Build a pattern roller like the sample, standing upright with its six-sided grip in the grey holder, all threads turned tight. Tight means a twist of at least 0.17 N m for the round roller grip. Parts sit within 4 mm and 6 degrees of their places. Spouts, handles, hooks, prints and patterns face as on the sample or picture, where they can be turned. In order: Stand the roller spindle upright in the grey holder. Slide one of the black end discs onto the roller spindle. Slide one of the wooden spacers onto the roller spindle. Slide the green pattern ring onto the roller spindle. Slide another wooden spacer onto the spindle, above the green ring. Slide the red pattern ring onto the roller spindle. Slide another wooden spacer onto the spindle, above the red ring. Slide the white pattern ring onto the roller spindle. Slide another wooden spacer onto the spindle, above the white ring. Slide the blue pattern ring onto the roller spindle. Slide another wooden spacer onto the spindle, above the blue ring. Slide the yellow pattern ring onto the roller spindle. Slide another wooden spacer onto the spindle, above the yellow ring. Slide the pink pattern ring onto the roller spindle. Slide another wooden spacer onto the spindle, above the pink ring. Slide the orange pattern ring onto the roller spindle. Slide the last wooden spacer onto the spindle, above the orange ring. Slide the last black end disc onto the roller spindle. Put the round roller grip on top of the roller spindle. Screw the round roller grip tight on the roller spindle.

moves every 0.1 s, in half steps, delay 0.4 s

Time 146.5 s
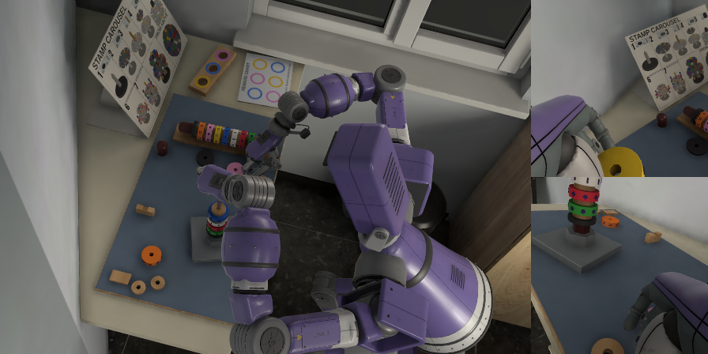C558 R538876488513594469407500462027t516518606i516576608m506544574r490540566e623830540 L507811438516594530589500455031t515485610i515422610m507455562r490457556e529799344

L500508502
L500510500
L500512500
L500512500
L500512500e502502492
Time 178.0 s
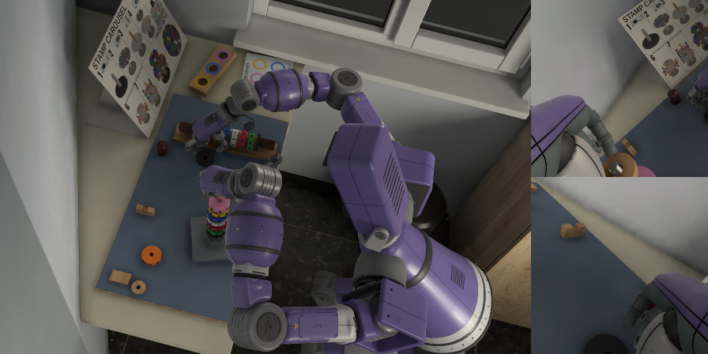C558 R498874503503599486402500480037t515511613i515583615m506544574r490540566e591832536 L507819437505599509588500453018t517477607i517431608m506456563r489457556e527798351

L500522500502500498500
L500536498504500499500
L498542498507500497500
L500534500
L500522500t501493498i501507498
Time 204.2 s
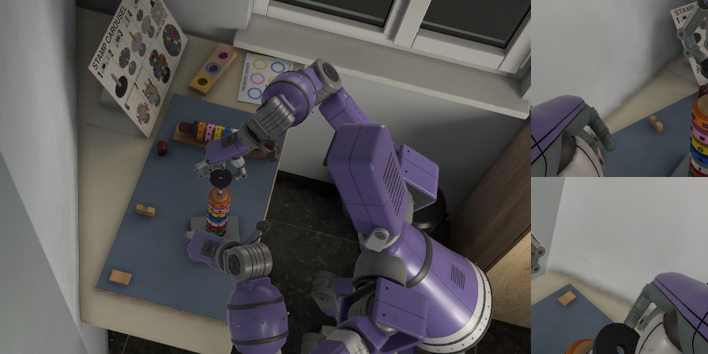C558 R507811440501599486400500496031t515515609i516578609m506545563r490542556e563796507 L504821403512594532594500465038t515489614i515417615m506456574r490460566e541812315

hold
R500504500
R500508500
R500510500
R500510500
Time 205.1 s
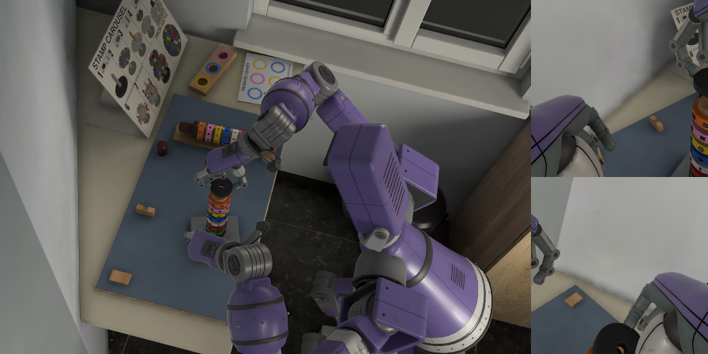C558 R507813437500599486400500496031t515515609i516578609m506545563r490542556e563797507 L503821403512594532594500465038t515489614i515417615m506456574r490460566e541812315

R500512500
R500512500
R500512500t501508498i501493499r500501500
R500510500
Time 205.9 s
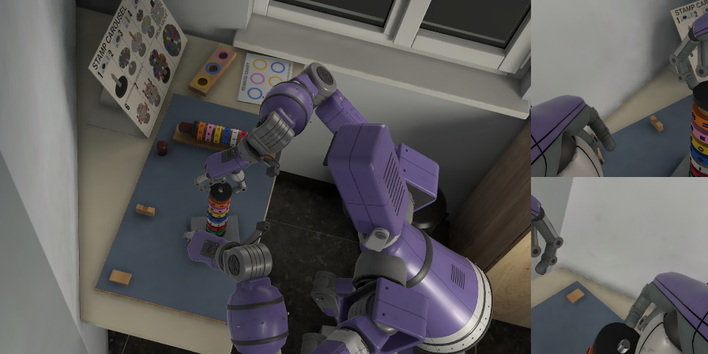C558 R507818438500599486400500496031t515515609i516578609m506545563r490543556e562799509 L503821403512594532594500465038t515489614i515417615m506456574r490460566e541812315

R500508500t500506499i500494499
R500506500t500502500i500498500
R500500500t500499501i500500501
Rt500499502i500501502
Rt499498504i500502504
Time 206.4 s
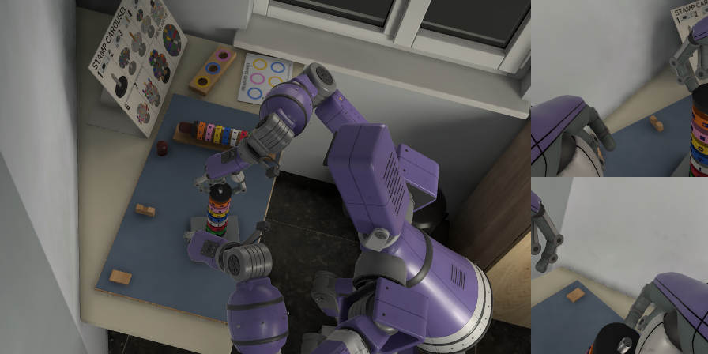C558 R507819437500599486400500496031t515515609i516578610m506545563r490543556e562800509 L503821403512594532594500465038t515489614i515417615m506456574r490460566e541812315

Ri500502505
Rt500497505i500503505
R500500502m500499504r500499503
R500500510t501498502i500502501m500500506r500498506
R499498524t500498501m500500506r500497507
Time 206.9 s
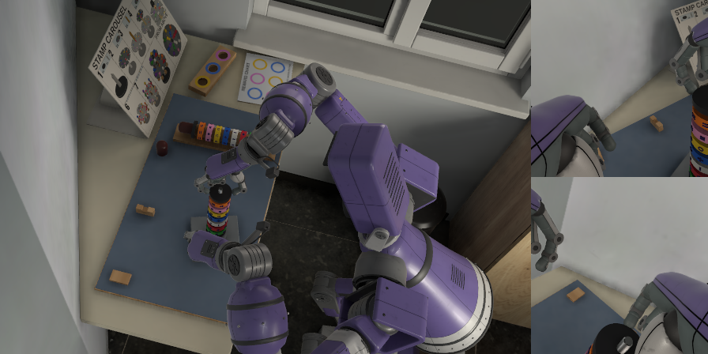C558 R507819438500599486400500496035t515513612i515581613m506545563r490543556e562800509 L504821403512594532594500465038t515489614i515417615m506456574r490460566e541812315

R499496545m500500506r500498506
R500496559m500499505r500499504
R499496553m500499504
R498498536m500500502
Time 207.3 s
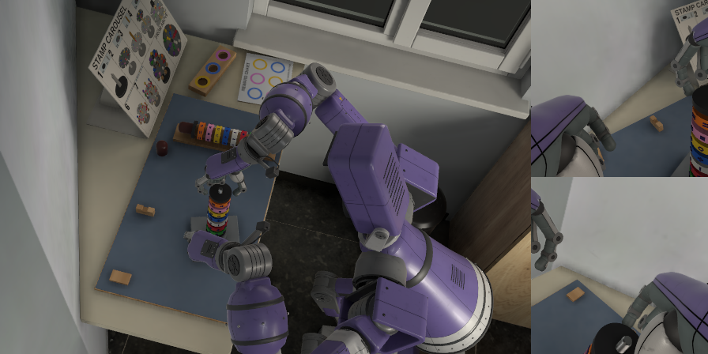C558 R507819439501599486400500496039t515510616i515584617m506544567r490542560e563800510 L503821403512594532594500465038t515489614i515417615m506456574r490460566e541812315

R498498518r500500501
hold
hold
hold
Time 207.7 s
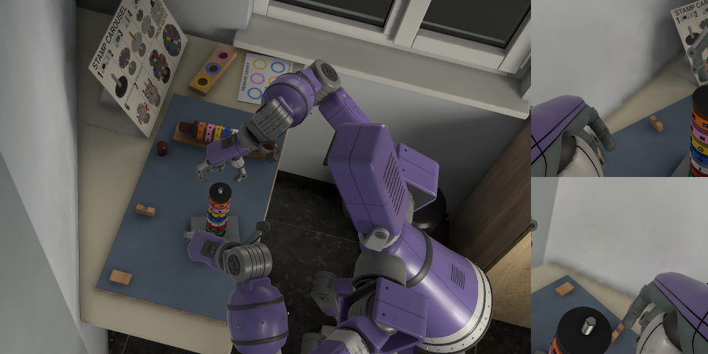C558 R507818449500599486400500496040t515509616i515584617m506543573r490540565e567803516 L504821403512594532594500465038t515489614i515417615m506456574r490460566e541812315

Ri500502501m500500501
Rt501495504i501507506m499501512
Rt501488507i504514508m498514535
Rt498483506i505517505m499537546
Rt500485503i506513502m501557537
Rt502492501i505506500m502547517
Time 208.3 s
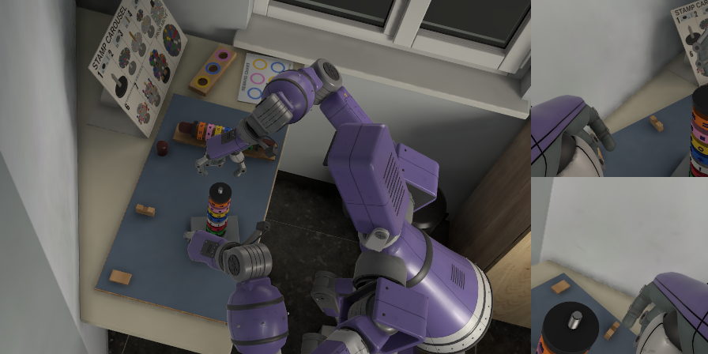C558 R507818450501599486400500496041t515509616i515586617m506544575r490540566e567803516 L503821403512594532594500465038t515489614i515417615m506456574r490460566e541812315

Rt501496499m501528502
Ri502500500m500511499
hold
hold
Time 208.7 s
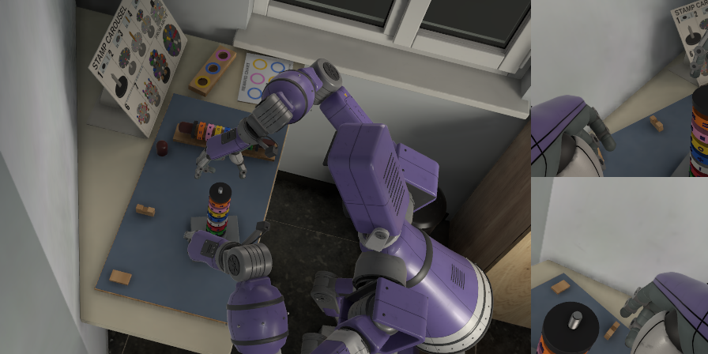C558 R507818450501599486400500496092t515490624i521605624m505588626r490540566e567803516 L503821403512594532594500465038t515489614i515417615m506456574r490460566e541812315

hold
hold
hold
hold
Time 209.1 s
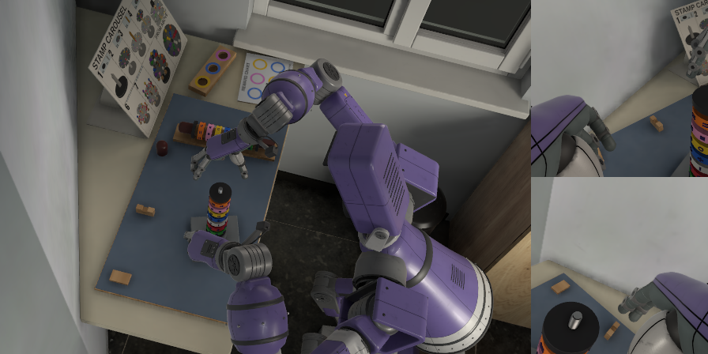C558 R507818450501599486400500496096t515488623i524606624m506606626r490540566e567803516 L503821403512594532594500465038t515489614i515417615m506456574r490460566e541812315

R494508509t500508502i500494501m500498500
R483518523502498500500t500514502i500488501m500492500
R468534542504494501500t500517502i500485501m500488500e510522519
R457546558504492501500t500513500i500487500m500489500e512528521
R450556569504490501500t499510500i500488500m500488500
R448558573506490501500t499511500i500488500m500488500
R446558572506490501500t500506500i500495500m500488500
R446558572506492501500t500505500i500495500m500490500
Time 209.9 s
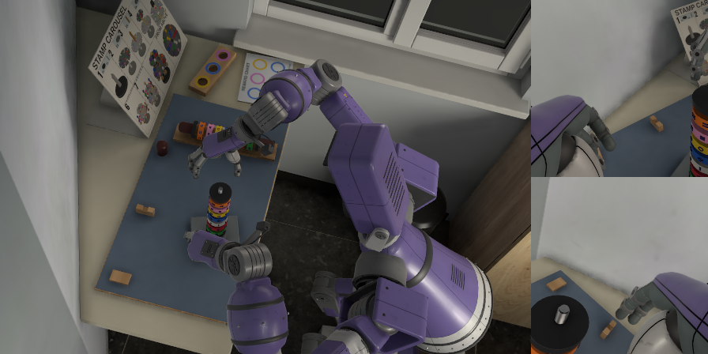C558 R502823456501599488400500494077t516503625i524592625m506597625r490540566e569807519 L503821403512594532594500465038t515489614i515417615m506456574r490460566e541812315

R448558573506492501500i500498500m500495500
R448558573506490501500t500500499i500499500m500499500
R448558573506490501500t500505499i500496500m500497499r500500499
R446558572505490503500t501500500i500499500m500499500r501500500e491524496
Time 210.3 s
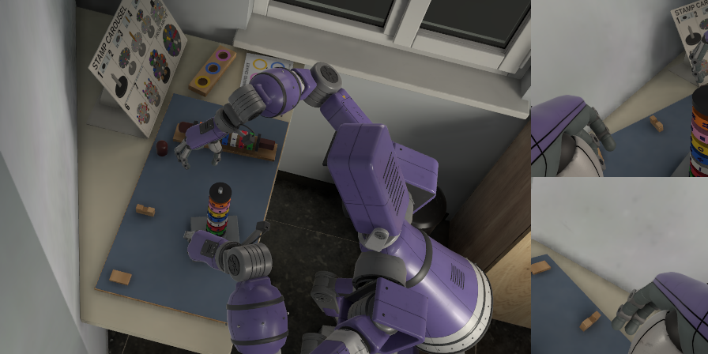C558 R491835471501600491401500486053t515513625i524580625m506582626r490540566e570815522 L504821403512594532594500465038t515489614i515417615m506456574r490460566e541813315

R446558572505490503500t500506500i500497500m500496500r500500499e486520491
R448558571506490501500t500499500i500501500m501500500r500500501
R450558569506492501500t500499500
R454552564506492501500i500502500
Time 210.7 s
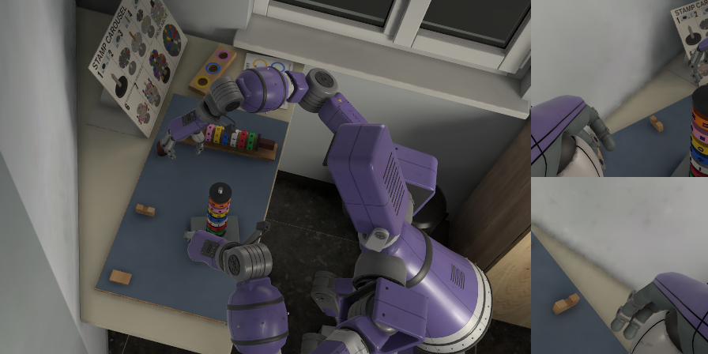C558 R480847486501600495402500480046t515516624i524577625m506578625r490540566e568822522 L503821403512594532594500465038t515489614i515417615m506456574r490460566e541812315

R462542551503494503500m500501500
R475528531502496502500
R488514516502498500500
hold
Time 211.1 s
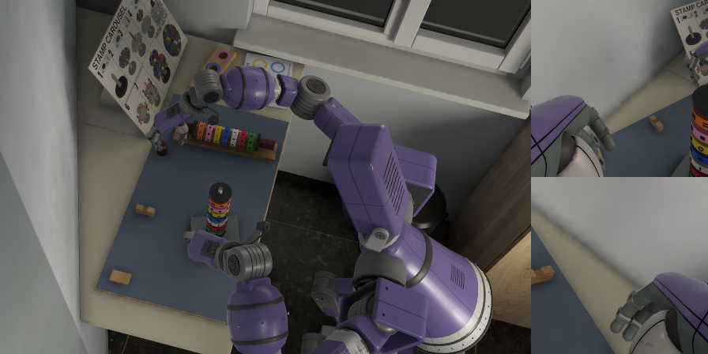C558 R470859500501600498404500473045t515517624i524577625m507577625r490540566e563826518 L503821403512594532594500465038t515489614i515417615m506456574r490460566e541813315

hold
hold
R500500500
Lt501502503i500497504
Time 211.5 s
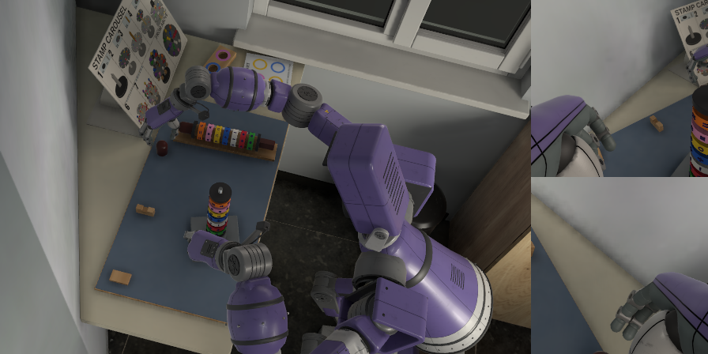C558 R465864506500600500404500470047t515516624i524578625m507578625r490540566e560828515 L503821403512594532594500465038t515489614i515417615m506456574r490460566e541813315

Lt501509508i499490509
Lt503516510i500483509
Lt498518506i501483504
Lt500512502
Lt499506499
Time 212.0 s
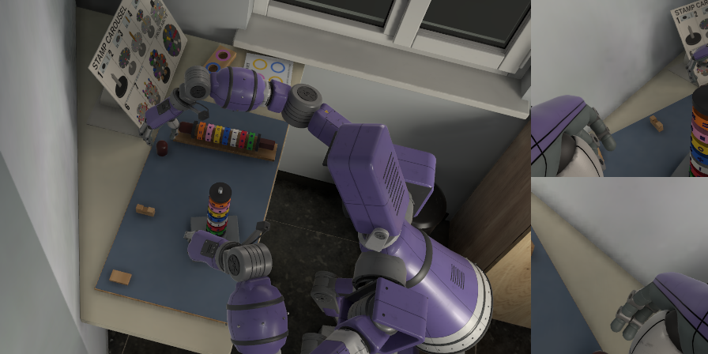C558 R465864506500600500404500471047t515516624i524578625m507578625r490540566e560828515 L503821403512594532594500465048t516495619i514409622m506456574r490460566e541813315

Lt500503499i500498500
hold
hold
hold
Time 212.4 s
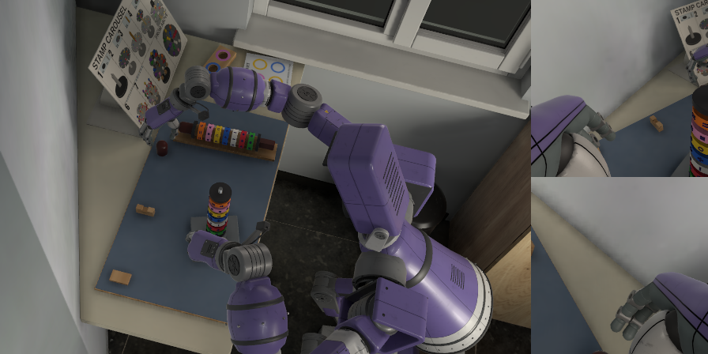C558 R465864506500600500404500471047t515516624i524578625m507578625r490540566e560828515 L503821403512594532594500465069t516510624i516395624m506456574r490460566e541813315

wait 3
L498502510507502495500t500489502i500505502
L497502522516504491500t500483502i500510502
L494504536525506489500t500484501i500512501
L492504545532508486500t500488500i500513500
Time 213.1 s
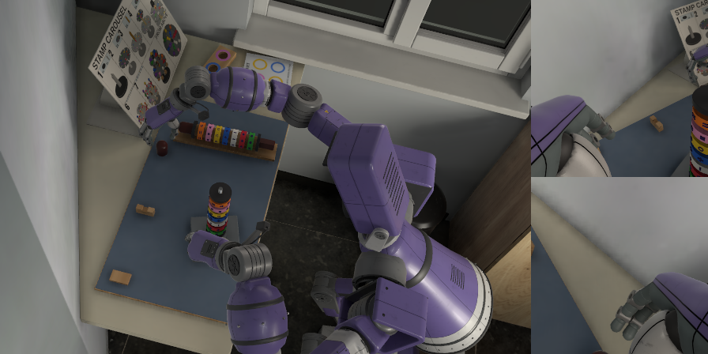C558 R465864506500600500404500471047t515516624i524578625m507578625r490540566e560828515 L503821403512594532594500465072t515512623i515394624m506456574r490460566e541813315

L493506550536508485500t500496500i500511500
L493506552536508483500t500497500i500506500
L493508550536508483500t500496500i500502500
L493508550536508483500t500492500i500504500m500500499r500500499e490528508
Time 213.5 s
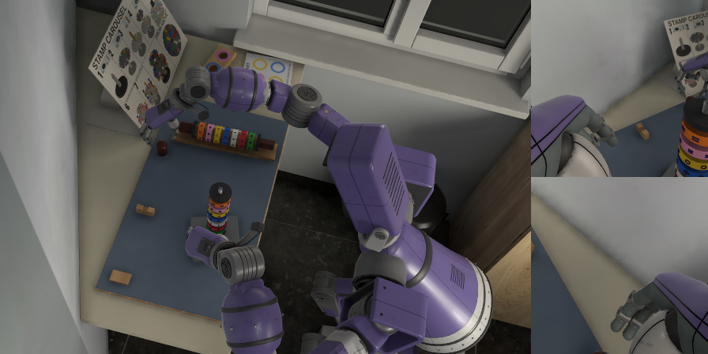C558 R465864506500600500404500471047t515516624i524578625m507578625r490540566e560828515 L503822411522585548592499460045t515493624i516410625m506456574r490460566e540816316

L496508548536506485500t500499500i500502500m499500500r499500500
L500506547532506486500t500502500m500500501r500500501
L506504546521504490500m500500501r500500501
L513502544
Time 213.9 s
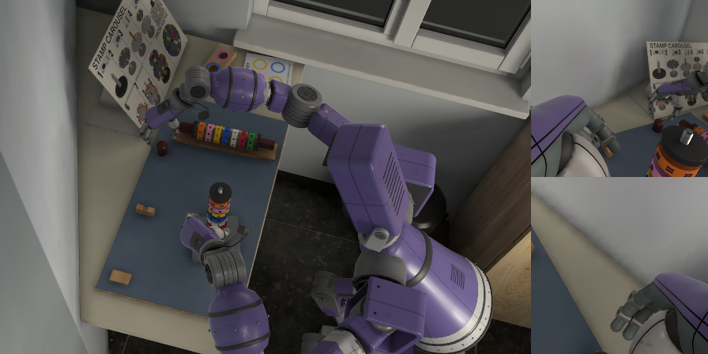C558 R465864506500600500404500471047t515516624i524578625m507578625r490540566e560827515 L502822421532570564590499456039t515489624i516414625m506456574r490460566e537822318

L518502541
L518500532i499499500
L510500519
hold
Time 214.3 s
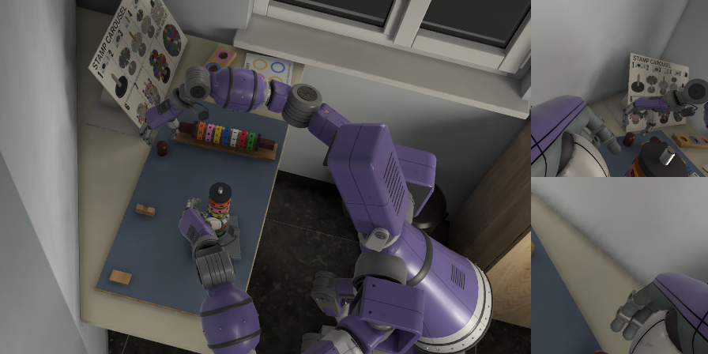C558 R465864506500600500404500471047t515516624i524578625m507578625r490540566e560827515 L503823431539557572588500453039t515491625i516416625m506456575r490460566e534826321

L500500500
Lt500498500i500503500
Lt500492500i500508500
Lt500498500i501502500
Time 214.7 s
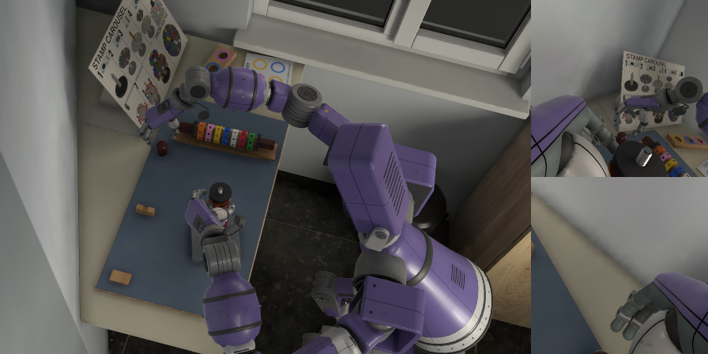C558 R465864506500600500404500471047t515516624i524578625m507578625r490540566e560827515 L505823435539557572588500453040t515491624i515415625m506456575r490460566e533825323

Lt500494500i501506500m500500498r500500498
Lt500498500i500504500m500500499r500500499
Lt500497500i500505500
Lt500499500i500502500m500500501r500500501
Lt500494499i500506499m500500499r500500499
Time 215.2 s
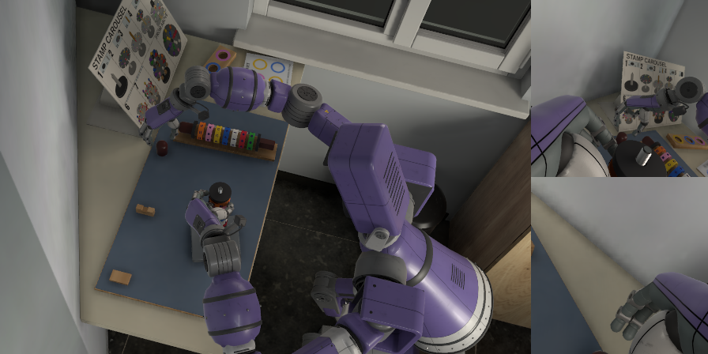C558 R465864506500600500404500471047t515516624i524578625m507578625r490540566e560827515 L505823435539557572588500453033t515487625i515420626m506456574r490460566e533825323

Lt501489498i501510498m500500497r500500497
Lt501489498i501511498
Lt500487498i501512498m500500497r500500497
Lm500500497r500500497
Lm500500497
Lt501488499m500500497r500499497
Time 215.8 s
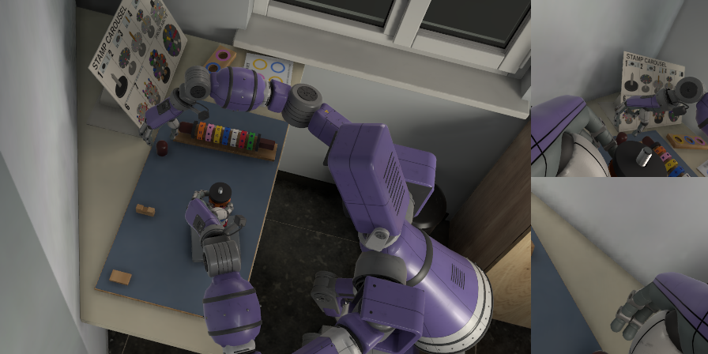C558 R465864506500600500404500471047t515516624i524578625m507578625r490540566e560827515 L505823435539557572588500453030t515485624i515423625m506456572r490460563e533825323

hold
Lm500500497r500499497
hold
Lm500500497r500499498
hold
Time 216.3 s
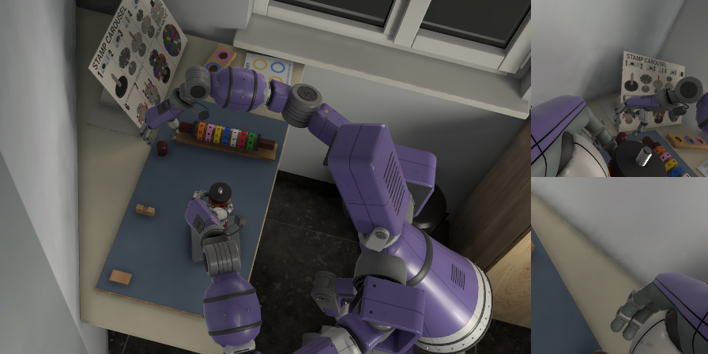C558 R465864506500600500404500471047t515516624i524578625m507578625r490540566e560827515 L505823435539557572588500453030t515485624i515424625m506456567r490459559e533825323

hold
L500500500500504500500m500499499r500499499
L498500502500510500500
L498500502500514500500
L498500502500512500500
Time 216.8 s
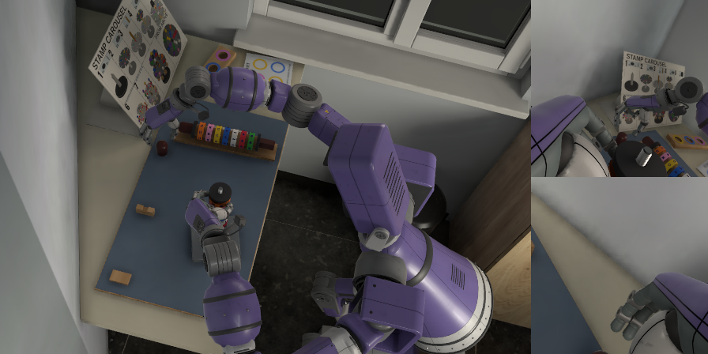C558 R465864506500600500404500471047t515516624i524578625m507578625r490540566e560827515 L505823435539557572588500453029t515484624i515424625m506456563r490458556e533825323

L500500502500508500500
hold
L500500500
hold
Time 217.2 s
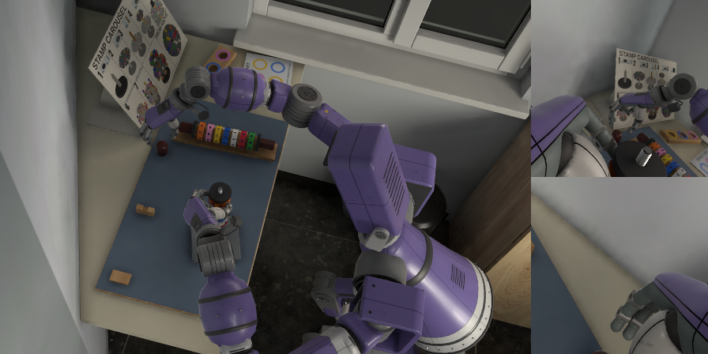C558 R465864506500600500404500471047t515516624i524578625m507578625r490540566e560827515 L505823435544557569584500446030t515484624i515424625m506455563r490457555e532827325

Lt500491499i501509499
Lt500497500i500503500
Lt500501500i500499500
Lt500501500i500499500
Lt500502500i500498500
Lt500502500i500498500
Lt500505500i500495500m500500502r500501502
Li500495500m500501506r500501505
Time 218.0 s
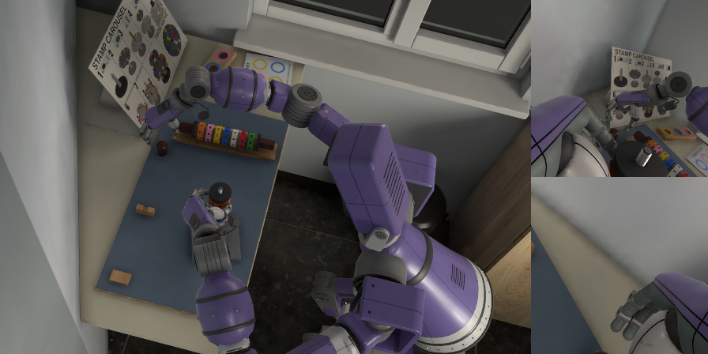C558 R465864506500600500404500471047t515516624i524578625m507578625r490540566e560827515 L505823435545557568584500445033t515487624i514421625m506455563r490457555e531827326

Lm500502507r500503506
Lm500501507r500502507
Lm500500505r500501505
Lm500499504r500500504
L498500498
L492500488
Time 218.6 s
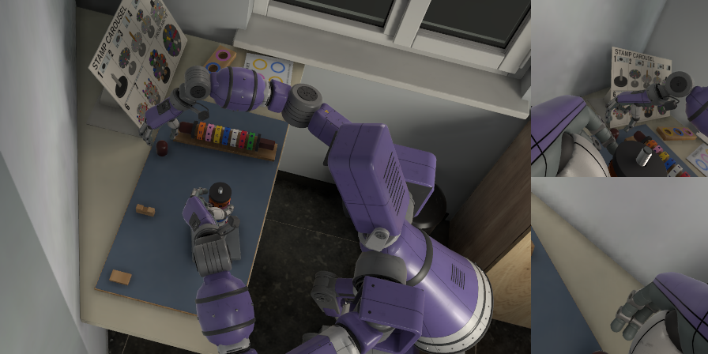C558 R465864506500600500404500471047t515516624i524578625m507578625r490540566e560827515 L505823435545557568584500445039t515491624i514416625m506457569r490459561e531827326

L483500476
L472500457e512498482
L467500446498498500500t500498500i500501500
L476494440491496504500t501496500i501505500
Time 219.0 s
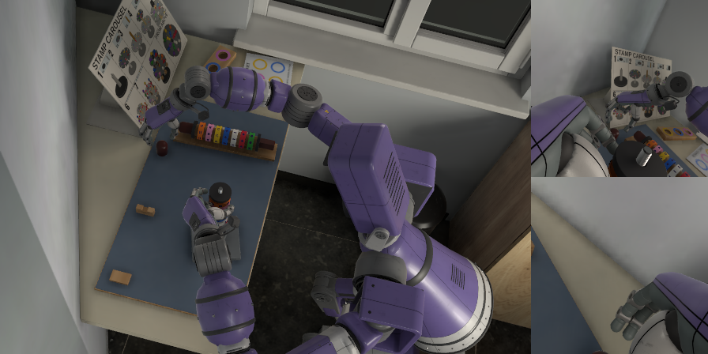C558 R465864506500600500404500471047t515516624i524578625m507578625r490540566e560827515 L505823435545557568584500445040t515492624i514416625m506456574r490460566e532827325

L490488443484494509500t500498500i500501500
L498484440477490513500i500499500
L503484439472488515500
L506482436470488516500
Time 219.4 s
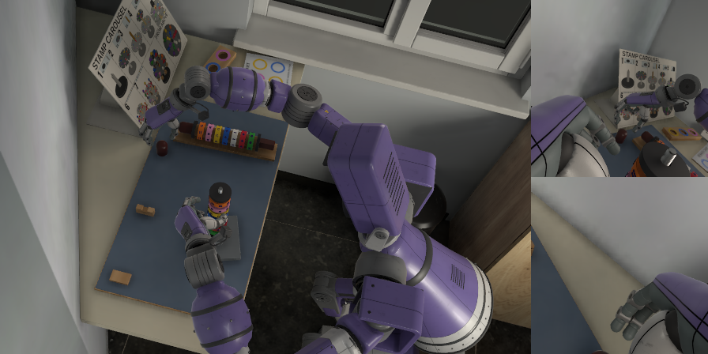C558 R465864506500600500404500471047t515516624i524578625m507578625r490540566e560827515 L499823426544558568584499446039t515491624i514416625m506456574r490460566e535827321

L506482436468490516500
L504486435468490516500
L504496442470488514500
L504506444470488514500
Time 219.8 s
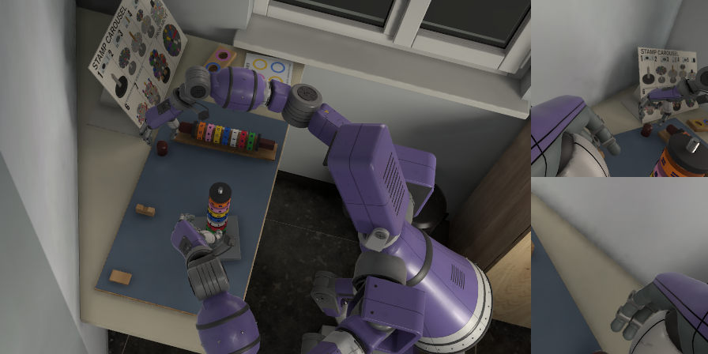C558 R465864506500600500404500471047t515516624i524578625m507578625r490540566e560827515 L499820412532574558588499453038t515489624i515417625m506456574r490460566e539822316

L505514448470490514500e522484482
L503516460477492511500
L502514472484494509500
L501510486
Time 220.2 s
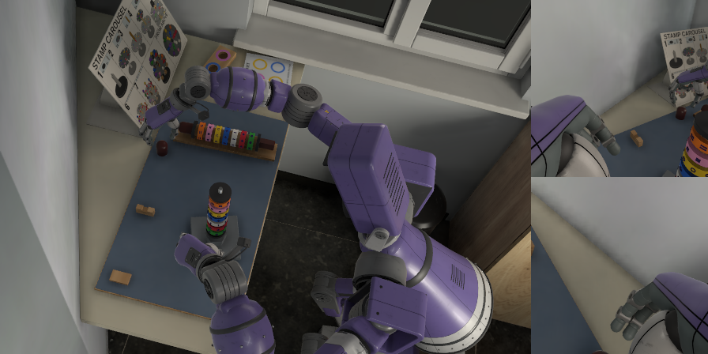C558 R465864506500600500404500471047t515516624i524578625m507578625r490540566e560827515 L499819400521587545592499460038t515489624i515417625m506456574r490460566e543818312

hold
hold
hold
R502512500
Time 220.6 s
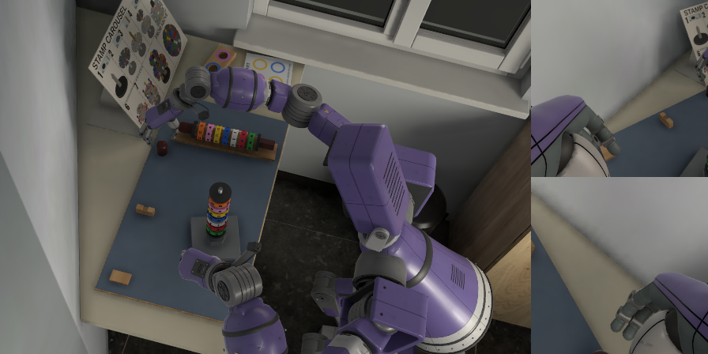C558 R465864506500600500404500471047t515516624i524578625m507578625r490540566e560827515 L500822391512594532594500465038t515489624i515417625m506456574r490460566e546816309

R502524502
R503536503500498500500
R502540502
R502540500
R500530500
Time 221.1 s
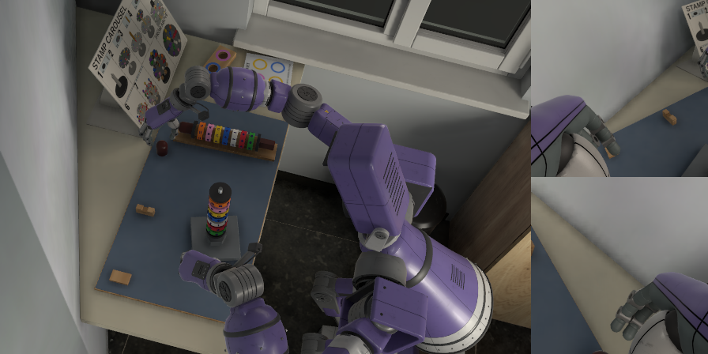C558 R465865506500600500404500471047t515516624i524578625m507578625r490540566e561829515 L500822391512594532594500465038t515489624i515417625m506456574r490460566e546816310

R500518500
R500506500
hold
Rt500503500i500497500m500497500
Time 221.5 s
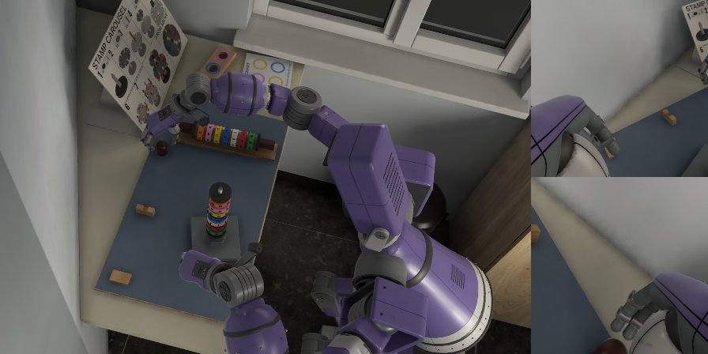C558 R466873507500600500405500470047t515516624i524578625m507578625r490540566e561833516 L500822391512594532594500465038t515489624i515417625m506456574r490460566e546816310

Rt500508500i500491500m500492500
Rt500512500i500488500m500488500
Rt500511500i500488500m500488500
Rt500509500i500494500m500495500
Rt500502499i499499499m500499499r500500499
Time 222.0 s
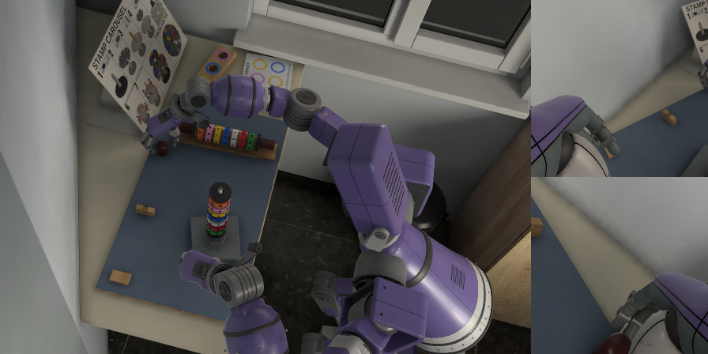C558 R466874507500600500405500470044t515517624i524576625m507576625r490540566e561833516 L500822391512594532594500465038t515489624i515417625m506456574r490460566e546816310

Rt501510497i499497498m499497498r500500497
Rt502516495i499493497m499493496
Ri499492498r500500497
Rt501516496i499490498m500491497r500500497
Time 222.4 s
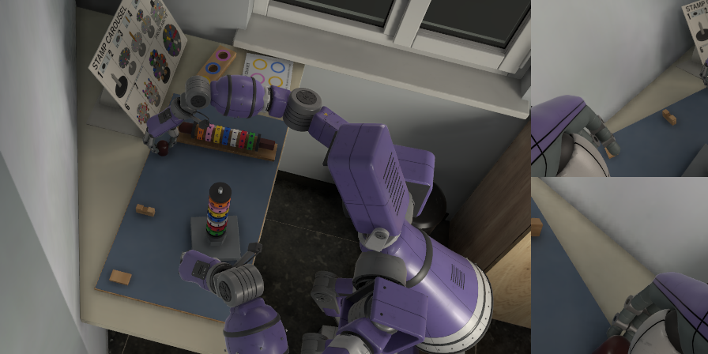C558 R466874507500600500405500470028t515524625i524567626m507567626r490540566e561833516 L500822391512594532594500465038t515489624i515417625m506456574r490460566e546816310

Rm500492498
Rr500500497
Ri498491498r500501497
hold
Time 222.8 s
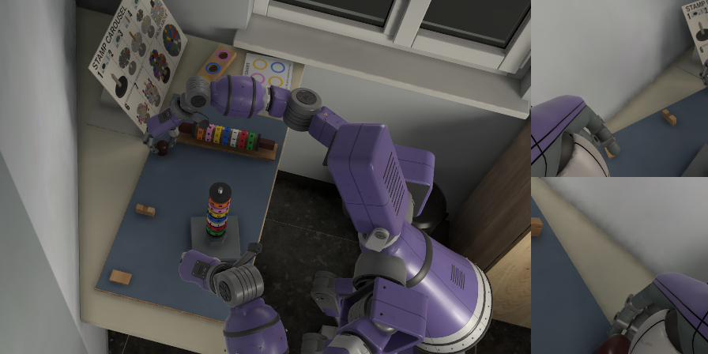C558 R466874507500600500405500470026t515526624i524567625m506567625r490540563e561833516 L500822391512594532594500465038t515489624i515417625m506456574r490460566e546816310

Rr500501497
hold
hold
R500482498r500501499
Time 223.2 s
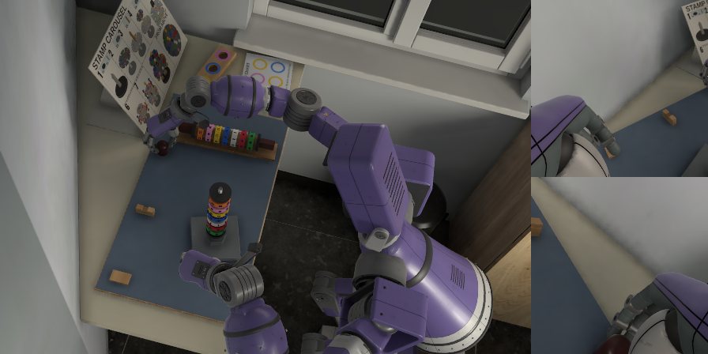C558 R466874507500600500405500470026t515526624i524566626m506567625r490541559e561833516 L500822391512594532594500465038t515489624i515417625m506456574r490460566e546816310

R503462495
R513436478500494500500e507468508
R525422460500486500500e512462513
R535414442500480500500
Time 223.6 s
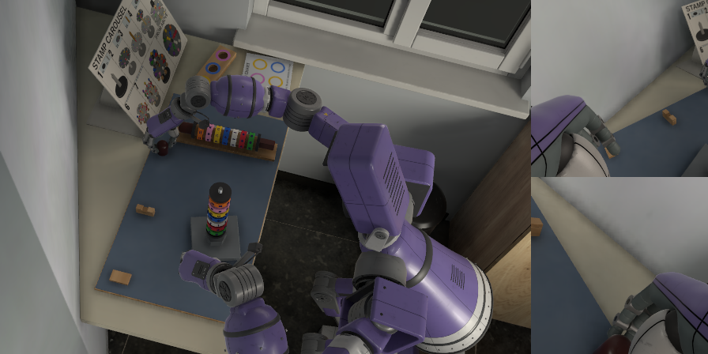C558 R466874507500600500405500470026t515526624i524566626m506567625r490541557e561833516 L500822391512594532594500465038t515489624i515417625m506456574r490460566e546816310

R539416431500478500500
R542418427500478500500
R542418427500478500500
R545418426498478498500
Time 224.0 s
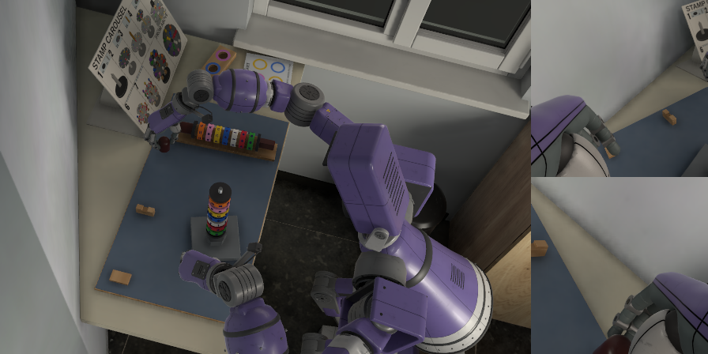C558 R469861501500600500407500464026t515526624i524566626m506567625r490542556e563826518 L500822391512594532594500465038t515489624i515417625m506456574r490460566e546817310

R542420427498478498500e500458492
R543418425500476500500e495456487
R542418427500476500500
R542418427498478500500
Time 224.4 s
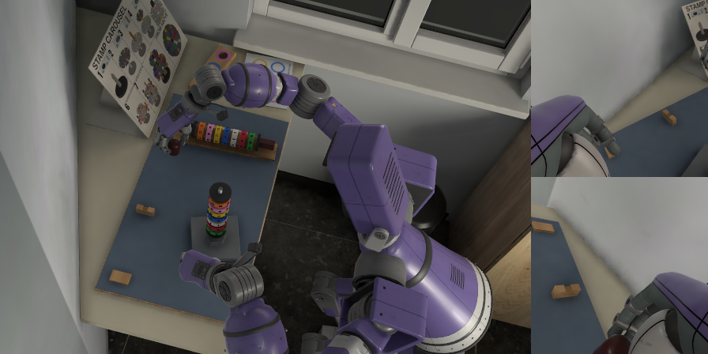C558 R479842485500600500414500449026t515526624i524566626m506567625r490542556e565820519 L500822391512594532594500465038t515489624i515417625m506456574r490460566e546816310

R543418425498478500500
R542420427500478498500
R542420429500478498500
R545418426500476500500e488450461
